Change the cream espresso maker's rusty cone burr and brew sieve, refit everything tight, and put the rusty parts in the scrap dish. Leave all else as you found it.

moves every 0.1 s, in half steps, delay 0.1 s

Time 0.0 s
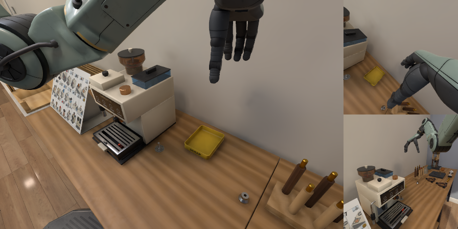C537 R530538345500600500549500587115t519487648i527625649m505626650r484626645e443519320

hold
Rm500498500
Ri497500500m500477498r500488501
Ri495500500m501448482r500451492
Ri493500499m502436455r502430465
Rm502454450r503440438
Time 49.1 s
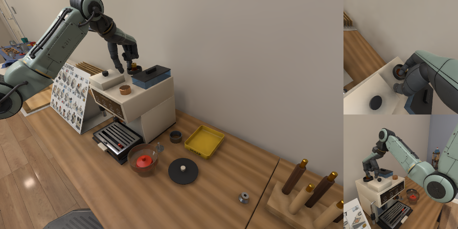C537 R451566424500600500543500590018t520529648i521578649m508552590r487548579e386551344

R529502515500514500500i499502500
R515500530499512498500i499504500
R500498534499512498500
R487498534500514500500i499507501
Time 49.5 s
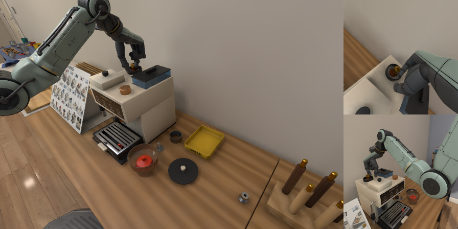C537 R457567426500600499553500585018t520529648i520579649m508552590r487548579e389550347

R470498533502512499500i499506501
R457500526500512500500
R455500509500512500500i500497500
R463500490500512500500i501494500
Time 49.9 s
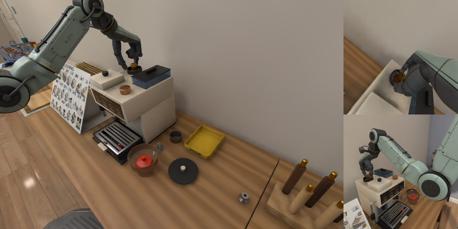C537 R453566432500600500560500580023t520529648i519590650m508552590r487548579e387550349

R475500474500512500500i501493499
R490500467500512500500i501492499
R507500465500514500500
R523500468500516500500i499496499
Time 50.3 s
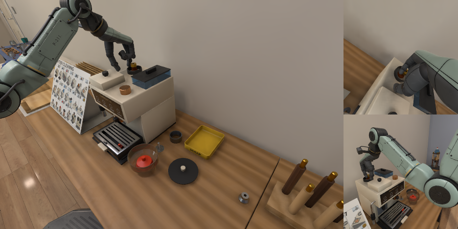C537 R447566428500600500568500573019t520529648i521582650m508552590r487548579e382552346

R531502481498514501500i498501500
R536502496498514501500i498503501
R530502517500514500500i498504501
R516500531500514500500i498505501
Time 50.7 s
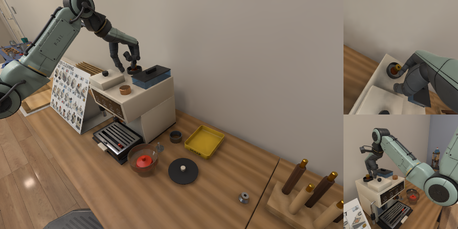C537 R453566425500600500576500565018t520529648i520580650m508552590r487548579e383552345

R501498536499512498500i499503500
R488498539499512498500i499503500
R472500535500512500500
R463500524500512500500
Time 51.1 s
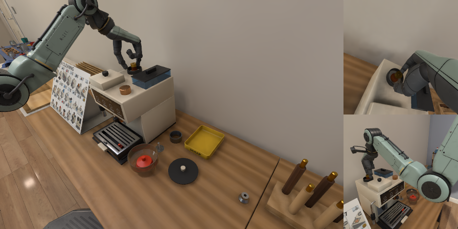C537 R454566432500600499582500557022t520529648i519588651m508552590r487548579e385550351

R461500507500512500500i501494499
R463500490500512500500i501492499
R475500474500512500500i501491499
R489500465500514500500i500492499
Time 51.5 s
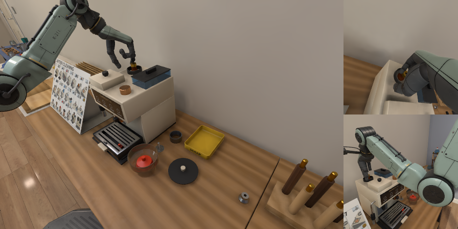C537 R446566433500600500587500550022t520529648i520586650m508552590r487548579e382550351

R507500462500514500500i499495499
R521500469498514501500i498499499
R530502483498514501500i498503500
R533502498500514500500i498505501
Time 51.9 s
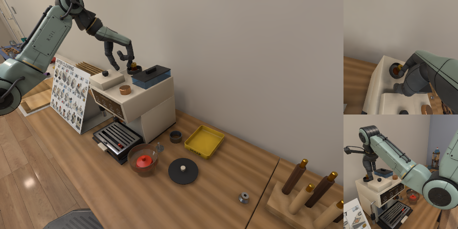C537 R448566427500600500591500541017t520529648i521578649m508552590r487548579e380551348

R527500516500514500500i498506501
R519500531500514500500i498508501
R507500542500512500500i498507501
R492502546500512500500
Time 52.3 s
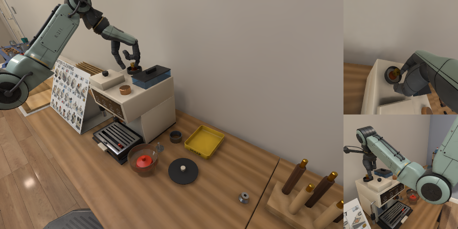C537 R454566430500600500595500530021t520529648i519586650m508552590r487548579e384550353

R476502536500512500500i499499500
R466498521500512500500i499498500
R464498501500512500500i499496500
R470500486500514500500
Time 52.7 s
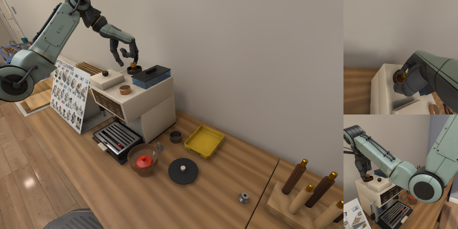C537 R449566437500600500597500522022t520529648i519588650m508552590r487548579e384548359

R481500474500514500500i500496499
R493500464498514501500i499498499
R509500464498514501500
R522502471500514500500
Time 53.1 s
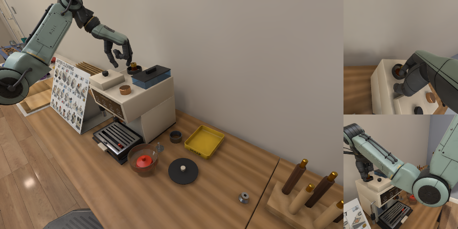C537 R445566432500600500599500512018t520529648i520580649m508552590r487548579e381549357

R531502487500514500500i498505501
R534502503498514501500i498506501
R530500519498514501500
R526496530500514500500i498503500
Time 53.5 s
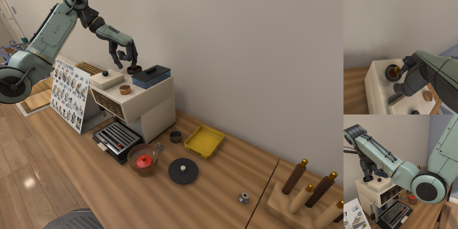C537 R451566430500600500600500500021t520529648i520584650m508552590r487548579e383548357

R525486523500518500500
R526478512500520500500
R517482504502514499500i500498500
hold
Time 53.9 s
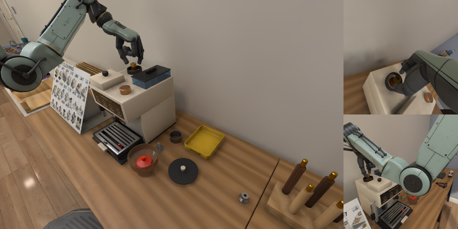C537 R456563434500600500599501487021t520529648i519586650m508552590r487548579e388544366

R499498498499500498500
Ri500498500
hold
R500502500
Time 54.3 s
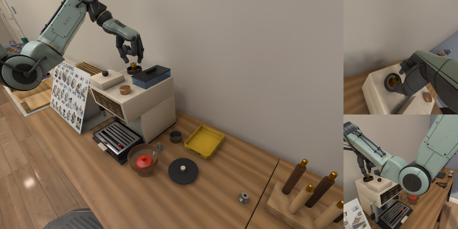C537 R456562434500600500599500486021t520529648i520584650m508552590r487548579e388544367

R497514500
R490524503
R479518515
R472506529
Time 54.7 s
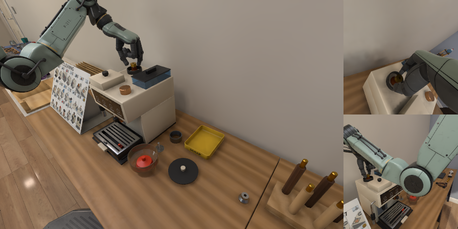C537 R455566435500600500599500487020t520529648i520584650m508552590r487548580e387544366

R469500529
R466500516
R465500496i500495498
R469500482i500497499
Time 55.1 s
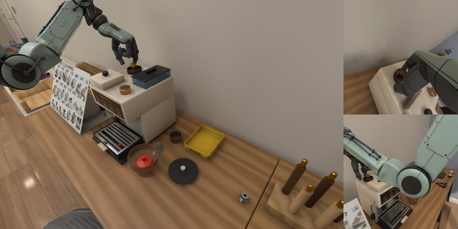C537 R448566440501600500599499487021t520529648i520585651m508552590r487548579e385544368

R480500467
R492496462i499501500
R501488465
R509478474i499503500
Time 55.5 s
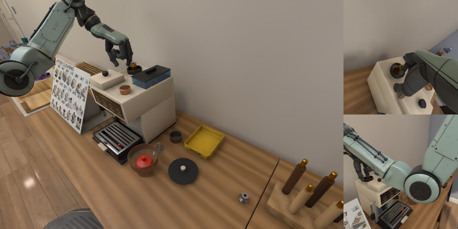C537 R444565433501600500599499487019t520529648i520581649m508552590r487548580e382546363

R526484491
R543494508i500501501
R551500517
R548500517
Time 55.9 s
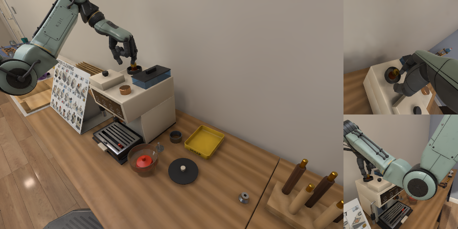C537 R451562432500600500599500486020t520529648i520584650m508552590r487548579e385546364

R529500509
hold
R499498498
hold
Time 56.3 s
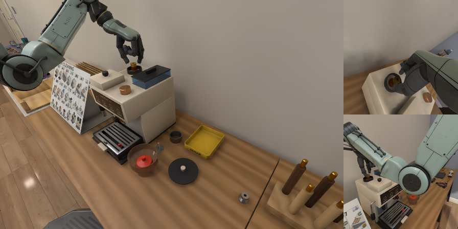C537 R456563434500600500599500486020t520529648i520584650m508552590r487548580e388544366

R500502500t500501501i500497500
R501512502t500504501i501494500
R500520500t500505500i501494500
R500516500t500506500i501494500
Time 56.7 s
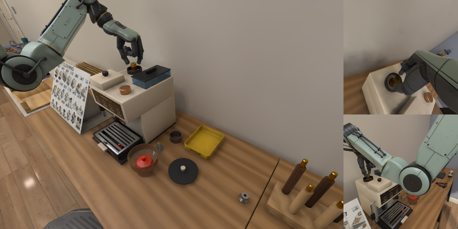C537 R456564434500600500599500486018t520530649i520581650m508552590r487548580e388544366

Rt500506500i500494500
Ri500494500
R500500500t500502499i500497499
Rt500507498i501493498m500500498r500500499
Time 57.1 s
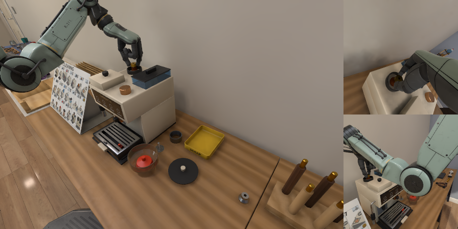C537 R456565434500600500599500486010t520535650i521575651m508552590r487548580e387544365

R500502500t501512496i502489496m500499496r500500496
Rt501514496i502487496
Rt502514496i502487496m500500496r500500496
Rm500500496r500500497
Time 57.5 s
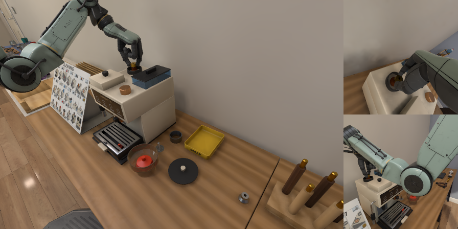C537 R456566434500600500599500486008t519536648i521574650m508552586r487548576e387544365

Rt502513497m500500496r500500497
Rm500500496r500501497
hold
R500500500500494500500m500500496r500501497
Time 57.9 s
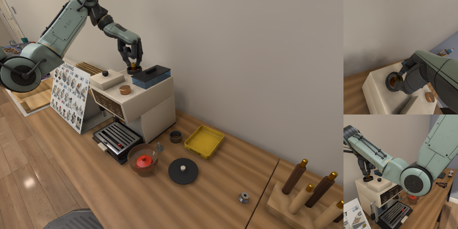C537 R456566434500600500599500486008t519536649i521574650m508552581r487549572e387544365

R500500500500466500500
R500500500500434500500m500501497r500501497
R499500498501422502500
R500500500501422502500
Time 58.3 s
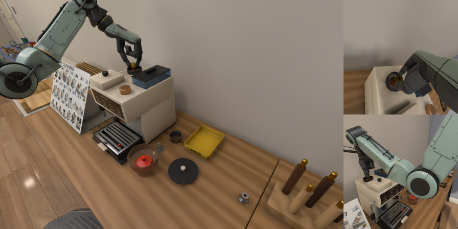C537 R456566434500600499598500520008t519536649i521574650m508553577r487550569e387547360

R500500500500422500500t503513497m500501498r500502499
R500500500502424499500
R500498500503424500500
R500498500501424502500
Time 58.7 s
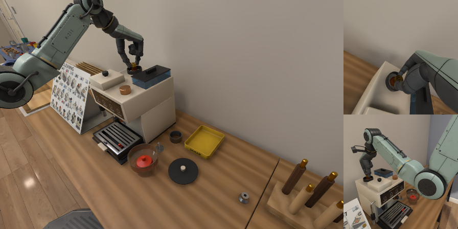C537 R456566434501600499571500571009t519536649i521574650m508554576r487552567e388549353

R500500500501424502500
R500500500501424502500
R500498500501422502500
R500498500500420503500
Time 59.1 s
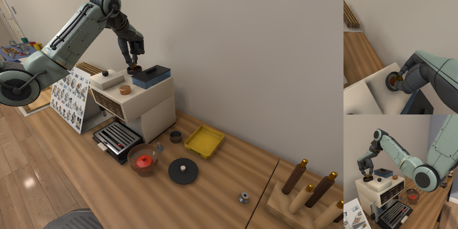C537 R456566434501600500520500598009t519536649i521574650m508554575r487552567e395547352

R500498500498416501500
R499498498498414501500
R499498498500412503500
R499498498500420503500
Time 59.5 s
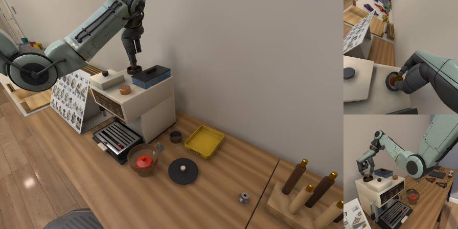C537 R456566434501600500458500591009t519536649i521574650m508554575r487552567e408540358

R499494498498452501500
R499488498
R499484498
R500484500
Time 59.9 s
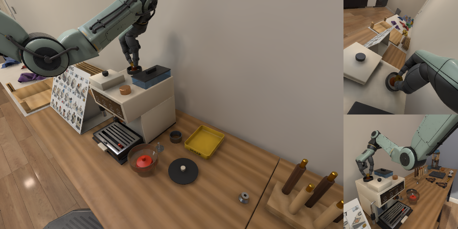C537 R456564434500600500433500574009t519536649i521574650m508554575r487552567e416533365

R500490500
hold
hold
R500486500
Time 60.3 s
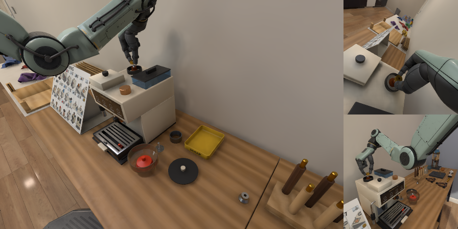C537 R456562434500600500433500574009t519536649i521574650m508554575r487552567e416532365

R503472497
R512472490500506500500
R524482479501512502500
R537486466501522502500
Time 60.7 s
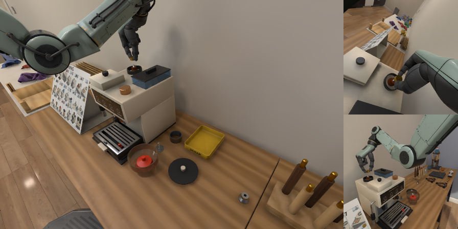C537 R458558433500600500435500576009t519536649i521574650m508554575r487552567e417531365

R543486458500530500500
R541488455500534500500
R534490453500536500500
R526494454499536498500
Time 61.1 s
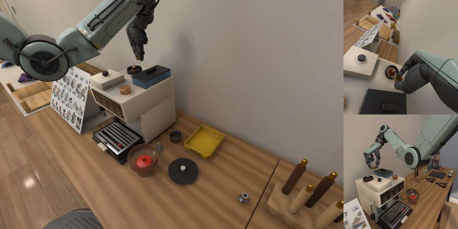C537 R467555423500600500454499589009t519536649i521574650m508554575r487552567e419533359

R521496456499534498500
R513496460500532500500
R506498461500530500500
R500500463500528500500
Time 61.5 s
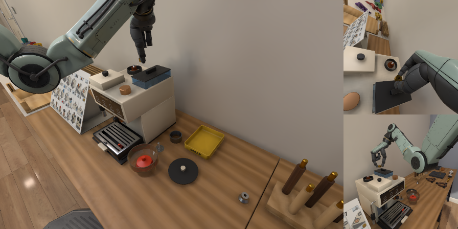C537 R471554414500600500479500598009t519536649i521574650m508554575r487552567e416538352

R494500465500528500500
R488502468497528500500
R483504470497528500500
R477504473500530500500
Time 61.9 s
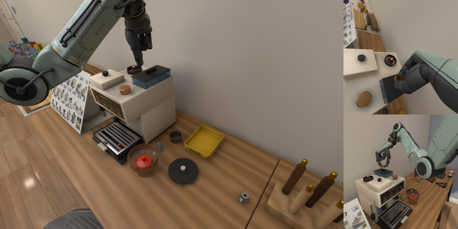C537 R469554406500600500501500600009t519536649i521574650m508554575r487552567e410543346

R473506471500530500500
R465510472500532500500
R461512476500536500500t504513496
R455516478500536500500
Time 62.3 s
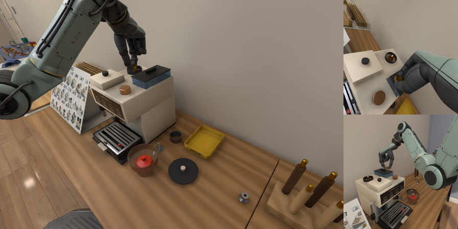C537 R463556400500600500525500597009t519536649i521574650m508554575r487552567e399548341

R452520480500536500500
R449526483498536501500
R449532486498532501500
R458540491499526498500t501513497
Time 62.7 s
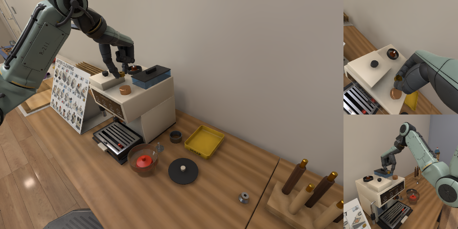C537 R452561396500600500551500586009t521536648i521574650m508554575r487552567e382553334

R471544493499520498500
R485544497500510500500
R496540501
R500524500500500500500
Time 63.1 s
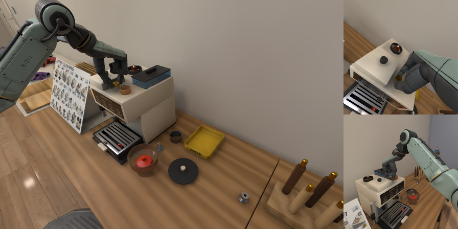C537 R447570395500600500561500579009t521536649i521574650m508554575r487552567e369555328

hold
hold
R500504500t501507498i501493498
Rt500499500i500499500
Ri500501500
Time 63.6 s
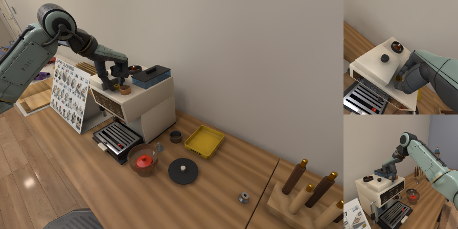C537 R447572395500600500561500579010t520535649i521574650m508554575r487552567e368555327

R500500500
R500488500t501500500i500502500
R501472502t501499500
R502458506t500495500i499505500m500500501r500500501
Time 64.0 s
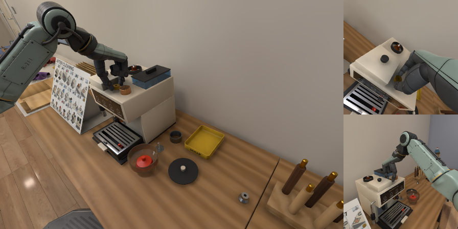C537 R447571395500600500561500579012t520534649i521576650m508554575r487552567e368555327

R503452513i499507500m500499506r500498505
R508452528t499497500m500498509r500499506
R512458545502500499500m500498509r500499506
R517472567m500498505r500499506
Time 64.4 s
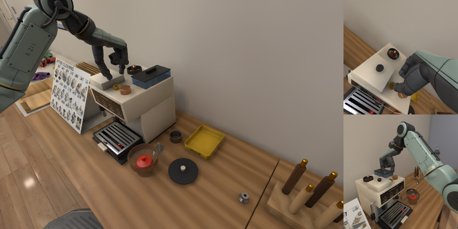C537 R448560399501600500561499579019t520529649i520583650m508552582r487551573e375554332

R520484580m500499504r500498505
R523494588502500499500m500500503r500498504
R522504591503500497500
R520510585504500499500m500501502
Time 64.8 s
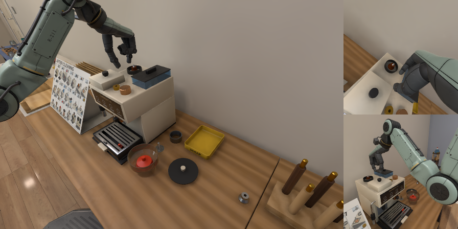C537 R452557417501600501561499579019t520529649i520583650m508551588r487549579e385552342

R518514577m500501501r500500501
R516514560503500497500m499501501
R511510541
R504506520
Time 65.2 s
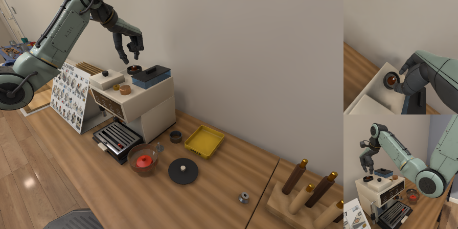C537 R456560432502600502561498579019t520529649i520583650m508552589r487548580e390549351

hold
hold
hold
hold
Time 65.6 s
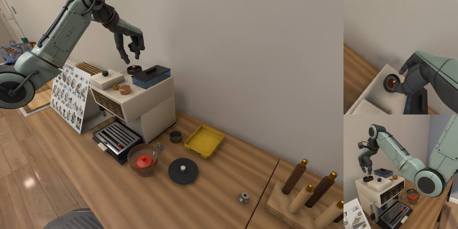C537 R456561434502600502561497579019t520529649i520583650m508552589r487548580e390548352

R500520500t500504500i500496500
R501540502t500504499i500496499
R501542502t500508498i501492498m500501498r500500498
R500534500t500502500i500498500m500501501r499500500
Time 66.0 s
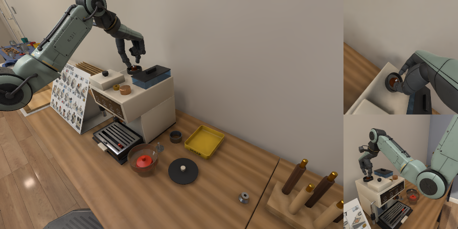C537 R456565434502600502561497579015t520532649i521580650m507552589r487548580e389549351

R499518498t500502500i500498500m501500500r500500499
R500506500t500503500i500497500m500500498r500500498
Rt500506499i500494499m500500496r500500496
R500500500t499498501i499502501m500500501r500500501
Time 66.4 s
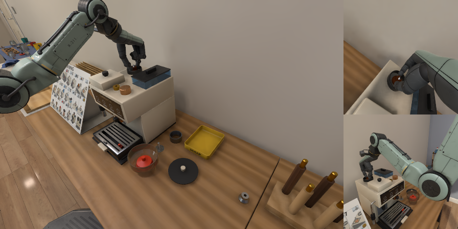C537 R457570434502600502561497579009t520536648i521576649m508552587r486548578e387550349

Rt499498501i499503501r500500503
Rt500503499i500498499m500500502r500500502
R500502500t501511497i502490497m500500497r500501497
Rt501514497i502487497r500500496
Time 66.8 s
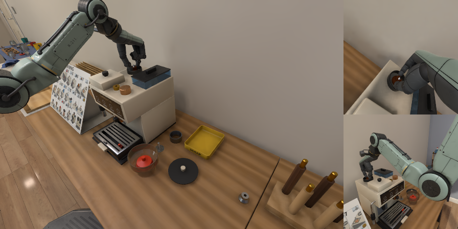C537 R457570434502600503561497579008t520536648i521575649m508552588r486548579e387550349

Rm500500496
Rm500500496r500500497
R500502500m500500496r500500497
Rm500500496r500501497
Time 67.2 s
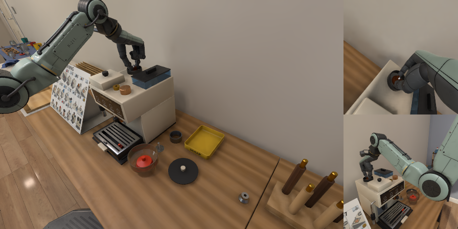C537 R456570434502600503561497579005t520538648i521573650m508552583r486549574e387550349

Rm500500496r500501497
hold
Rm500500497r500501497
hold
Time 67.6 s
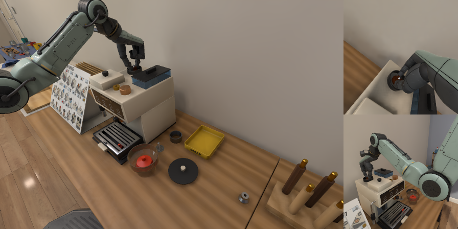C537 R456570434502600503561496579005t520538648i521573650m508552579r486550571e387550349

Rm500501498r500501497
R501500502
R501486502
R500468500
